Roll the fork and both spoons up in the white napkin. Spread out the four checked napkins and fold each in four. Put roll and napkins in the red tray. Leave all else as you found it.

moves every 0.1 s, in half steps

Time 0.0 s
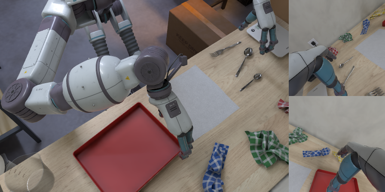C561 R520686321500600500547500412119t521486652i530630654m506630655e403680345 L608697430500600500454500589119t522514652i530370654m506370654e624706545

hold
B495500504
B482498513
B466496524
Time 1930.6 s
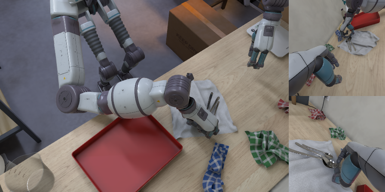C561 R552735343500600500584500446009t524536634i527576636m509554593e426726372 L608709413501600500516500599034t521469653i529415655m506415655e615679549

Rt500503498i500497498m500499496
Rt501505498i501495497
Rm500500496
Rt501505499i501494498m500500496
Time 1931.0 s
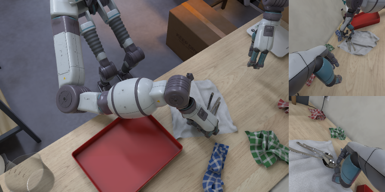C561 R552735343500600500584500446007t525537632i527575635m509554589e426726372 L608709413501600500516500599034t521469653i529415655m506415655e615679549

Rt500503500i500496499m500500496
Rt500501500i500498499m500500496
Rm500500496
Rm500501497
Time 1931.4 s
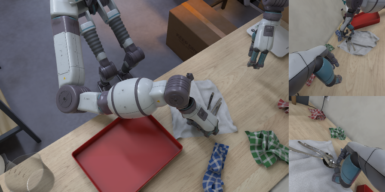C561 R552735343500600500584500446007t525537633i527575635m509554584e426726372 L608709413501600500516500599034t521469653i529415655m506415655e615679549

R500498500
R500490500
R502482502
R502478502
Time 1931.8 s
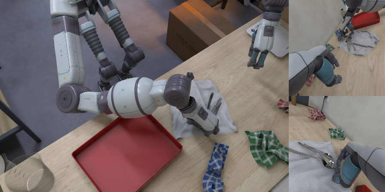C561 R552733343500600500584500446008t525537633i527575635m509555582e427725372 L608709412501600500516500599034t521469653i529415655m506415655e615679549

R502476504
R502476504
R504476504t500503499i501497499m500500501
R506476505
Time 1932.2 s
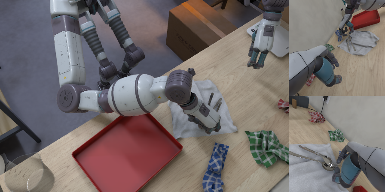C561 R552728344500600500584500446007t525537632i527575635m509555582e428723371 L608709413501600500516500599034t521469653i529415655m506415655e615679549

R505476507
R505478509i500498500
R503480508t500501500
R503484506
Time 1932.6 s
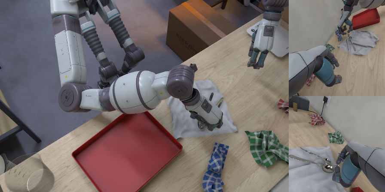C561 R553724345500600500584500446003t525540632i527572634m509555583e430721371 L608709413501600500516500599034t521469653i529415655m506415655e615679549

R502490504t500502500i500498500
R502496502
Rt500502500
Rt500502500i500498500
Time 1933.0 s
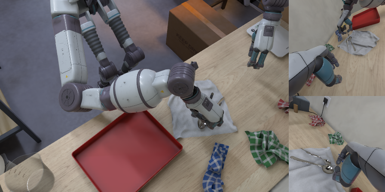C561 R554722346500600500584500446001t525541632i527570634m509555583e431721371 L608709412501600500516500599034t521469653i529415655m506415655e615679549

hold
Rt500502500
Rt500502500i500498499
R502500496500498498500
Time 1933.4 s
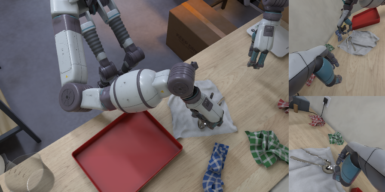C561 R554722346500600500584500446000t525543632i527569635m509555583e431721371 L608709413501600500516500599034t521469653i529415655m506415655e615679549

R511500493498492496500t500502500
R519500488497486494500i500498500
R528500485495482491500
R530500483495480489500t500502499
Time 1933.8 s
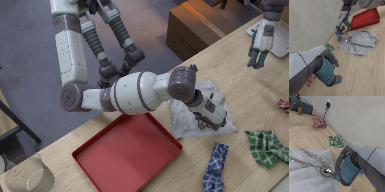C561 R558722343504600498589496454000t525545632i528567635m509555583e432721371 L608709413501600500516500599034t521469653i529415655m506415655e615679549

R530502485495478489500i500498499m500500498
R527502487495480487500t500503499i500497499m500501497
R527502489495480487500
R527504489495482485500t501503499i501497498m500501498
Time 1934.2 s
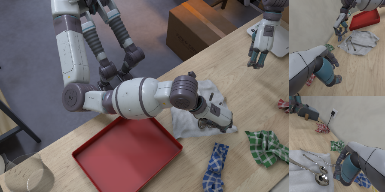C561 R563722341511599496593488467000t524546632i528566634m509555581e434722372 L608709413501600500516500599034t521469653i529415655m506415655e615679549

R529506491497482486500
R527508492497482486500t501505499i501495498
R525506492498484484500m500500499
R523510492498486484500e499516506
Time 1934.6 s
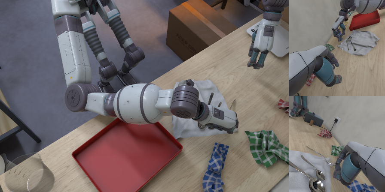C561 R570723338523597496595477481000t525547632i528565634m509556579e435725374 L608709413501600500516500599034t521469653i529415655m506415655e615679549

R525514494498484482500t500505498i501495498e499518508
R523516494498484482500
R521518494498486484500
R515520493499492488500
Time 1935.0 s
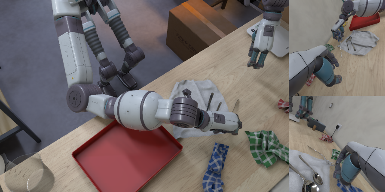C561 R575726337534594497594466492000t525547632i528565635m509556578e436729376 L608709412501600500516500599034t521469653i529415655m506415655e615679549

R509520495501496492500
R502528496t500504499
R503534494500500500500t500502500i500497499
R501536492i500498499m500499502
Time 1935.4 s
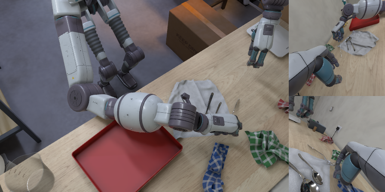C561 R576728337538592497592462494000t524547633i528565635m509556578e436731377 L607708413501600499516501599034t521469653i529415655m506415655e615679549

R501538492m500499503
R501534494
R503530494m500500502
hold
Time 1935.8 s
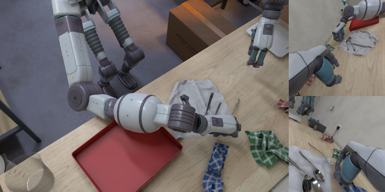C561 R576731337538592497592462494000t524547633i528565635m509555581e435733377 L607708414501600499516501599034t521469653i529415655m506415655e615679549

hold
hold
hold
hold
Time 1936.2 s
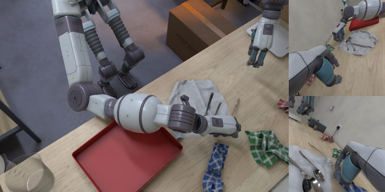C561 R576731336538592497592462494000t524547633i528565635m509555582e436733377 L607708414501600499516501599034t521469653i529415655m506415655e615679549

hold
hold
Re491490493
Re476470480
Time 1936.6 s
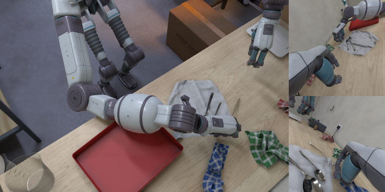C561 R577733337538593497592462494000t524547633i528565635m509555582e435732377 L608708413501600499516501599034t521469653i529415655m506415655e615679549

Re467452469
Ri500497498e467442467
Rt501504498i500496498m500500499e471438471
R498496504m500500498e474438473
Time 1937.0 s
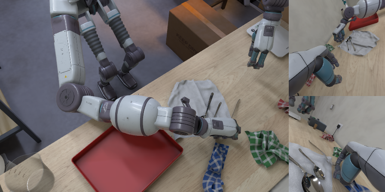C561 R577733336537593497592462494000t524547633i528565635m509555582e429721371 L608708413501600499516500599034t521469653i529415655m506415655e615679549

Rt501505497i501495497e476438476
Rm500501498e480438478
Rt501506498i501495497e484436480
Re488436483
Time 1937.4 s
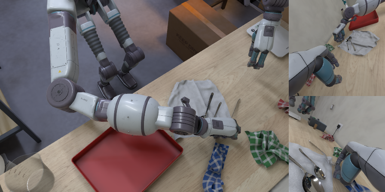C561 R577734336538593497592462494000t524547633i528565635m509556579e424708366 L608709412501600500516500599034t521469653i529415655m506415655e615679549

R500500502t501505498m500500499e489438485
Re493438487
Rt501504498e497438490
Rt501505498e499438492
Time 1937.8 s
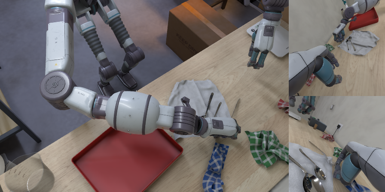C561 R577734336538593497592462494000t524547633i528565635m509556579e422695363 L608709413501600500516500599034t521469653i529415655m506415655e615679549

Rt501504498e501440494
R498500500t501502499i501497498e502452496
Ri501498499m500500502e502474498
Ri500498499m500499503
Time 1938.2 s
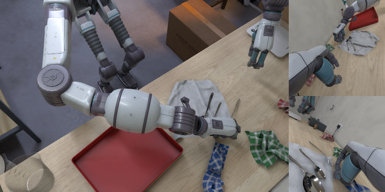C561 R576734336538593497592462494000t525547633i528565635m509556580e422685362 L608709413501600500516500599034t521469653i529415655m506415655e615679549

hold
Rm500499502
hold
R502498502 L502500502
R505492509 L505498507
R509484515 L511498511
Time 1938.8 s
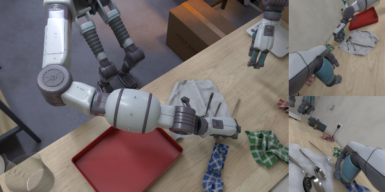C561 R577733336538593498592462494000t525547633i528565635m509555582e423684362 L608709413501600500516500599034t521469653i529415655m506415655e615679549

R510480519500500502500 L515496513
R512484523 L517496516
R514490525 L519496516
R515496528 L519498516
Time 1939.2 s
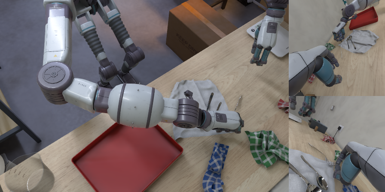C561 R579730340537593498593463494000t525547633i528565635m509555582e424681363 L611708416501600499516500599034t521469653i529415655m506415655e615680552

R519498534e516482502 L518498518
R522500540e516478503 L520496520
R524498544e520480504 L522494520
R524498548e520480504 L522496520
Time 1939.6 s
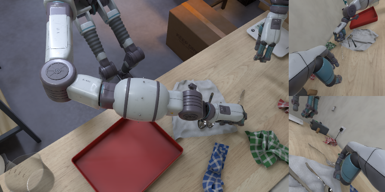C561 R584729349537593498593463494000t525547633i528565635m509555582e428677363 L616707420501600499516501599034t521469653i529415655m506415655e614679555

R524502548e522484504 L520498518
R526500547e526486504 L519498516
R528498549e524482506 L515496513
R526500547e524484506 L511498513
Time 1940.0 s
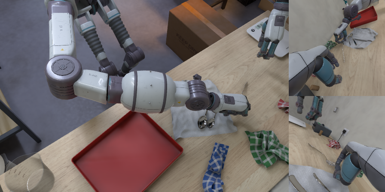C561 R589730359537593498593463494000t525547633i528565635m509555582e433674364 L620706423501600500516500599034t521469653i529415655m506415655e614679558

R526498549 L509498509
R524502548 L507500507
R526502549 L506500505
R527504551 L505500507
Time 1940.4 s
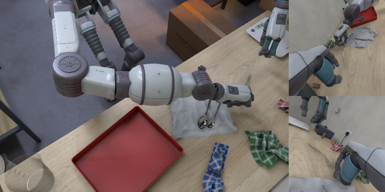C561 R595729369537593498593463494000t525547633i528565635m509555582e438673365 L621706425501600499516500599034t521469653i529415655m506415655e614679559

R527504551e529504507 L505500507
R526504547e529500509
R522506542 L502500502
R519504534 L502498502
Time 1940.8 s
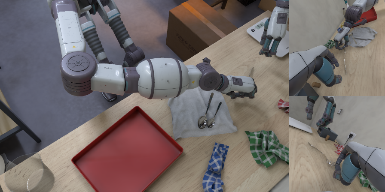C561 R601730379537593497593463494000t525547633i528565635m509555582e444673367 L622706426501600499516501599034t521469653i529415655m506415655e614679560

R511512527
R510510519
R507514513
R505516513
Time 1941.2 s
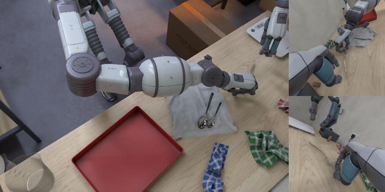C561 R603733383537593498593463494000t525547633i528565635m509555582e447677368 L622706426501600500516500599034t521469653i529415655m506415655e614679560

R503514508 L500500500
R503510506
R502504502
hold
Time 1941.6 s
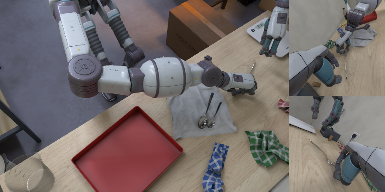C561 R603735385537593498593463494000t525547633i528565635m509555582e447679368 L622706426501600500516500599034t521469653i529415655m506415655e614679560

hold
R500502500t500501500i500499499
R498506502t500501500i500499500
Rt500499500i500501500
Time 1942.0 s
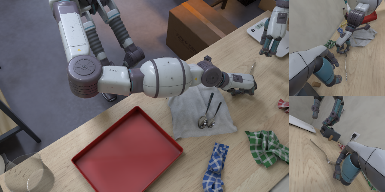C561 R603736385537593498593463494000t525546633i528566635m509555582e447679368 L622706426501600499516500599034t521469653i529415655m506415655e614679560

R496502502
R492500503t500499500i500501500
R487500505t500498500i500501500
R486500503t500495500i499505500
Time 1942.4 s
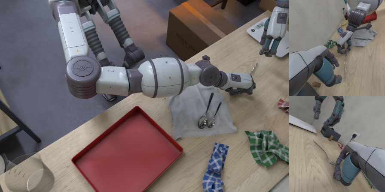C561 R601736386537593498593463494000t524544633i528567635m509555582e446680367 L622706426501600499516500599034t521469653i529415655m506415655e614679560

R486500503t500492500i498511500m500500505
R486500503t500490500i498513500m500500507
R485502505t500489500i499512500m500500507e486494495
R484502504t500488500i499510499m500500505
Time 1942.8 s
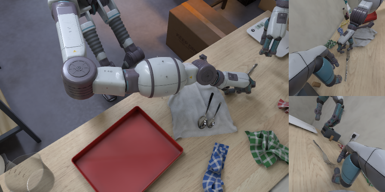C561 R599735386537593497593463494011t524536633i526581635m509554589e443679367 L622706426501600499516500599034t521469653i529415655m506415655e614679560

R486506503t500488501i499506500m500500504
R488508501t500489501
R490510499t500492501
R494510499t500493501
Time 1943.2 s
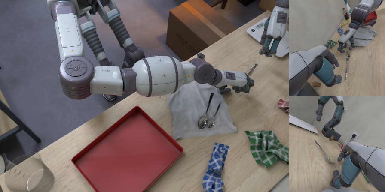C561 R596734387536593497593464494023t524527633i525586635m509554593e441678366 L622706426501600499516500599034t521469653i529415655m506415655e614680560

Rt500495501
hold
hold
R498500496500500500500t501500500i500496500
R497488494502500502500t500505500i500495500
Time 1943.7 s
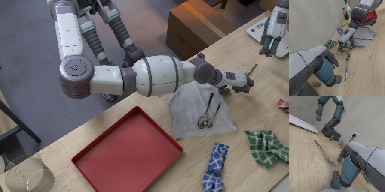C561 R596734386535594498593465494024t524525633i525584635m509554593e441677366 L622706426501600499516500599034t521469653i529415655m506415655e614680560

R497474490501502506500t500509500i501495500
R495466487501504508500t500510500i501495500
R493466487501506510500t500506500i500499500
R490474481501508512500t500501499i500495498m500500499
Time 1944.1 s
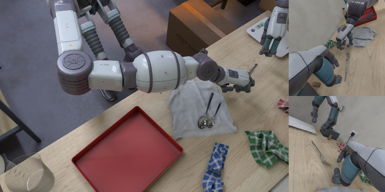C561 R594728384529596498595471490011t524535633i526580635m509554593e441671366 L622706426501600499516500599034t521469653i529415655m506415655e614680560

R482478474501510514500t500496500i500498500m500500501e500460504
R473482465502512516500t500499500e496458504
R466482459502514516500t500503500m500500501
R462484456502516516500
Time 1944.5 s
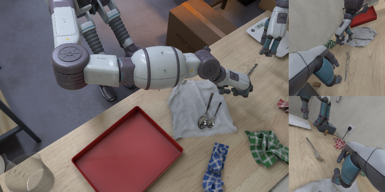C561 R588724376518598497596481481010t524535633i526578635m509554593e440663367 L622706426501600499516500599034t521469653i529415655m506415655e614679560

R458490456502518516500t500505500
R458492456502516516500t500505498i501494497m500500498e482476500 Le500500502
R460496458503514514500t499500500i500499500m500500499e480480498
R463498462503512510500t500499500i500499500e480486498 Le500498502
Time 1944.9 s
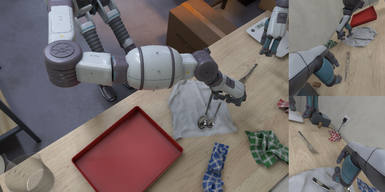C561 R578723368508600498595492470005t524539632i527575634m509554592e436659366 L622706426501600499516500599034t521469653i529415655m506415655e614680560

R465506467503510508500t500500501i499503501m500500501e480496496
R467504465501508508500e478490498
R463522468501508508500
R471518471501508506500
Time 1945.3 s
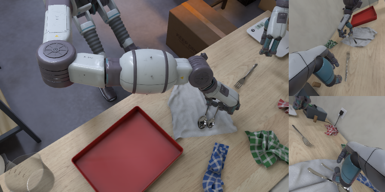C561 R572724361504600499593496464006t524539633i526577635m509554593e431658366 L622706426501600499516501599034t521469653i529415655m506415655e614678560

R476520480502506504500
R481512484502504504500
R489508491
hold
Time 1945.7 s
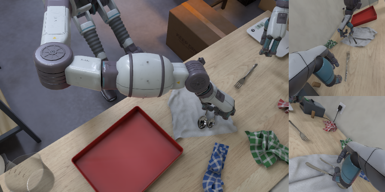C561 R567728358501600501592500461006t524539633i526577635m509554593e429660365 L622706426501600499516500599034t521469653i529415655m506415655e614679560

hold
hold
R500506500500504500500t500501500
R502510498500508500500t500504499i500498499m500500498
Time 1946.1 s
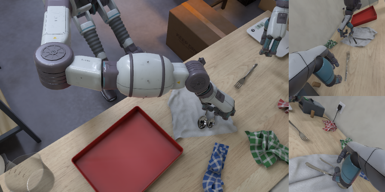C561 R567728358501600501591500460006t524540633i526577635m509554593e429660365 L622706426501600499516500599034t521469653i529415655m506415655e614679560

R504516496498510500500t500501500i500499500m499500500
R504518496498512500500t500502499i500498499m500500499
R502518498500510502500t501504499i501496499m500500496e508494503
R502514498500508502500t501505498e508494503
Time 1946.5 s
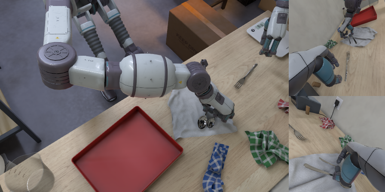C561 R568732357500600500588500453000t525544632i527574634m509554590e431660365 L622706426501600500516500599034t521469653i529415655m506415655e614679560

Rt500498501i500501501m500500502
hold
hold
hold
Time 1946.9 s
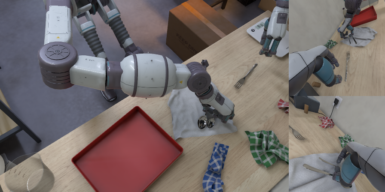C561 R568732357500600500588500452003t524541633i527576635m509554593e431660365 L622706426501600499516500599034t521469653i529415655m506415655e614679560

R500500500500502500500
R500504500
R500508500
R500510500
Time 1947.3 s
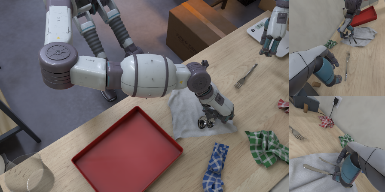C561 R568733357500600500587500451004t524541633i527576635m509554593e431660365 L622706426501600499516500599034t521469653i529415655m506415655e614679560

R500512500
R500512500
R500512500
R502510500
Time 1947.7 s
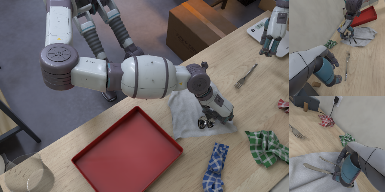C561 R568735357500600500587500451003t524541633i527576635m509554593e432662365 L622706426501600499516500599034t521469653i529415655m506415655e614679560

R500500500
hold
hold
hold
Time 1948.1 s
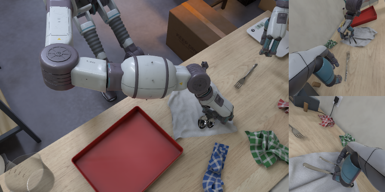C561 R568735357500600500587500451004t524541633i527576635m509554593e432662365 L622706426501600500516500599034t521469653i529415655m506415655e614679560

hold
hold
Rt500502500i500499500
Rt500505500i500496500
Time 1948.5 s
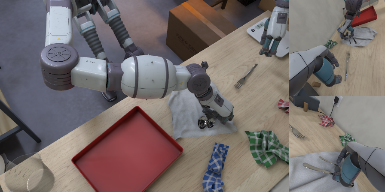C561 R568735357500600500587500451002t525542633i527575635m509554593e432662365 L622706426501600499516500599034t521469653i529415655m506415655e614679560

Ri500495500
Rt499504500i500495500
Rt500503500i501495500
Rt500503500i501495500
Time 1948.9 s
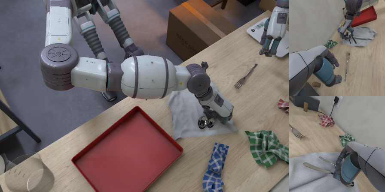C561 R568735357500600500587500451000t524547633i527569635m509554593e432662365 L622706426501600499516500599034t521469653i529415655m506415655e614679560

Rt500503500i500495500
Rt499500500i499500500
Rt500501499i500499499m500500499
Rt501503498i501497498m500500496
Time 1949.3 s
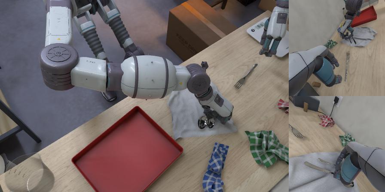C561 R568735357500600500587500451000t524548633i528567635m509554592e432662365 L622706426501600499516500599034t521469653i529415655m506415655e614679560

hold
Rt501504498i501497498m500500496
Ri500497499m500500496
Rm500500496
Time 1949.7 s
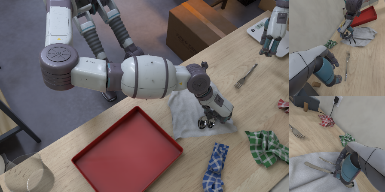C561 R568735357500600500587500451000t524549632i528565634m509554586e432662365 L622706426501600499516500599034t521469653i529415655m506415655e614679560

Rm500500496
Rm500500496
Rm500500496
Rm500500496
